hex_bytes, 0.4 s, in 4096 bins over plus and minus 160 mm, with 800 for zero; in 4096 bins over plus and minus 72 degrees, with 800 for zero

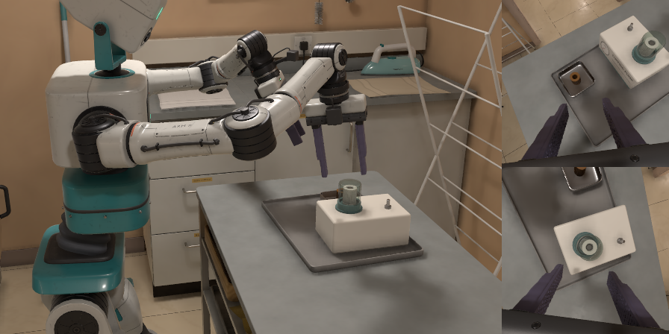R 207 555 1432, 17 99 1, 96 -16 -22, 76. L 119 552 1668, 45 89 -8, -17 0 -99, 59. Base. Camera 758, 0 36 93, 100 0 0

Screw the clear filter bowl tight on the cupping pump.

58E75B6DA6B787871162180080080080080080089F800800800
